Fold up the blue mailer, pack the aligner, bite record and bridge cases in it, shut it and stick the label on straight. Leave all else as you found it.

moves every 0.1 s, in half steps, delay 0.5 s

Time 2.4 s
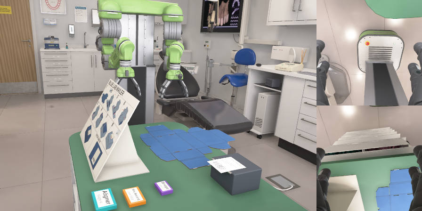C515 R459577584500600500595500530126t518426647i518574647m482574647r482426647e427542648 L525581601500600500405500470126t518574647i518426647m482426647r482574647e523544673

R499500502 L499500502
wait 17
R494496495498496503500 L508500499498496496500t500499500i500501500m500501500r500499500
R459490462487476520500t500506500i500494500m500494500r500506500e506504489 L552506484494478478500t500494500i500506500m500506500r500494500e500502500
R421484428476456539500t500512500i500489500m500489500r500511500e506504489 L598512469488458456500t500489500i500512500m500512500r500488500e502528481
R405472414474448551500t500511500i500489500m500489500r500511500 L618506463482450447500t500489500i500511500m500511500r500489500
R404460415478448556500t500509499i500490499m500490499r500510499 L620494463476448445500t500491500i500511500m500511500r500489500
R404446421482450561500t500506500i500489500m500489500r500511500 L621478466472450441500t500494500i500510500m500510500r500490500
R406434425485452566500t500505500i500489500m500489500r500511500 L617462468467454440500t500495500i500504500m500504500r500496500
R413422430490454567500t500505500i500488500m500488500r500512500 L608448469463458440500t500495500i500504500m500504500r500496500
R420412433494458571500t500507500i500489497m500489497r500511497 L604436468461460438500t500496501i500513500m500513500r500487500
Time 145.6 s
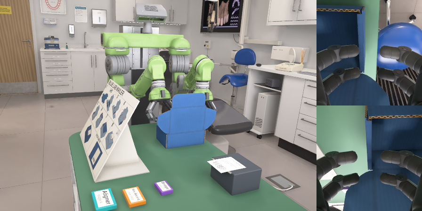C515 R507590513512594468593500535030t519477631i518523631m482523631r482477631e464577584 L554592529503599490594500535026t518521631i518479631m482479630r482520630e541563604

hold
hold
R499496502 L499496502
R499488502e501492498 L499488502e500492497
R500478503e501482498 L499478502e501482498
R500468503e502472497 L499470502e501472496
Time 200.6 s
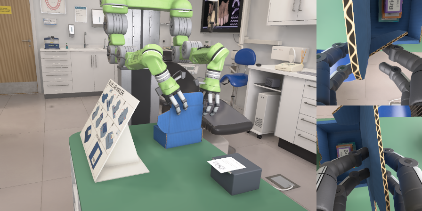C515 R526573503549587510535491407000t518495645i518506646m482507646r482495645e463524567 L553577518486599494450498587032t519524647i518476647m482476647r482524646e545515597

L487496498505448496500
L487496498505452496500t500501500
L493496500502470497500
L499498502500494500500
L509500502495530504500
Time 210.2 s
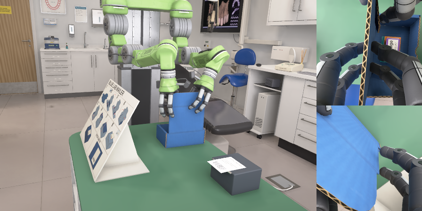C515 R514577503511599501477503403032t518476646i518524646m482524646r482476646e468523569 L540573510458586471461512591000t519507646i518495644m482494646r482506645e546524603

R478488479492442491500
R480470483493456492500
R484450491497478498500
R491444496
R496462499
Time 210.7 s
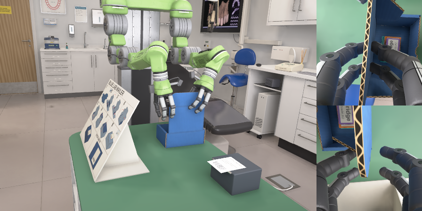C515 R509578498517598505545496411031t518476646i518524646m482524646r482476646e465526565 L540573510458586471461512591000t519507646i518495644m482494646r482506645e546524603

R499486502t500499500
hold
hold
R504480511496512505500 Lt500475485i500532478m500537474r500468479
R510462520494522511500 Lt500491496i500512495m500514494r500488495
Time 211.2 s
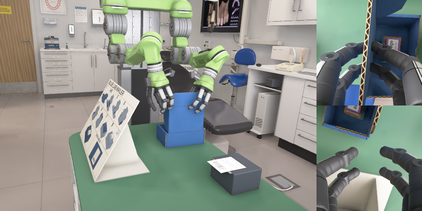C515 R506567495519598505561492422031t518477646i518524646m482524646r482476646e464520562 L540573510458586471461512591000t519507646i518495644m482494646r482506645e546524603

R515454524493526512500 Lt500501500i500500501m500499500r500499500
R515456524495526514500 Li500499500r500501500
R516458522496524512500 Lt500501499i500499499m500499499
R520462520496522512500 L500498503500502500500t500501499i500499499m500499499r500501499
R527468520497518510500 L508484506497506498500t500505500i500495500m500494500r500505500
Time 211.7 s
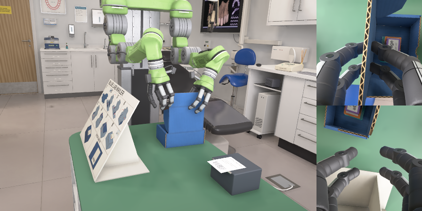C515 R507563497516599502555493417032t518476646i518524646m482524646r482476646e465518564 L540573510458586471461512591000t519508646i518495644m482494647r482507645e546524603

R534476521497514508500 L520470513494510498500t500511501i500486501m500485500r500513501
R540484520496510505500 L537462520496510499500t500516501i500481501m500483500r500518501
R543492520 L551462526497508500500t500518500i500480501m500482499r500519500
R544496518 L561462526t500518500i500481501m500483500r500519500
R544498515 L565468526t500518500i500482500m500482500r500518500
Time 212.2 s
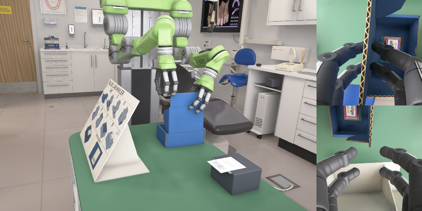C515 R512553502504600495536494407032t518476646i518524646m482524646r482476646e470511569 L541572511458586471463513592005t519511646i518491645m482490647r482510645e546523603

R544498515 L559494532502500507500t500517500i500482500m500482500r500518500
R539498514 L550522537505502514500t500517500i500482500m500482500r500518500
R524500511 L540548540506502519500t500517500i500482500m500482500r500518500
L530560540506502522500t500516500i500482500m500482500r500518500
L523566540506502522500t500517500i500482500m500482500r500518500
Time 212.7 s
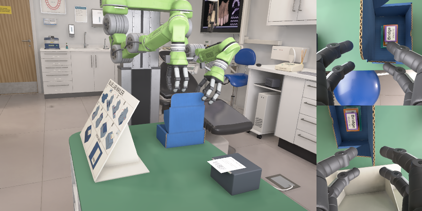C515 R524551507502600493533493406032t518476646i518524646m482524646r482476646e477508570 L555562517457585471468516593060t519539647i518463647m482463647r482537646e552519606

R496498502 L520564537506500522500t500511500i500486499m500486499r500514499
L507564528504500518500t500508499
L492564517503500512500r500503500
L481560508501500506500t500501500i500499500m500499500
L472554504499500504500
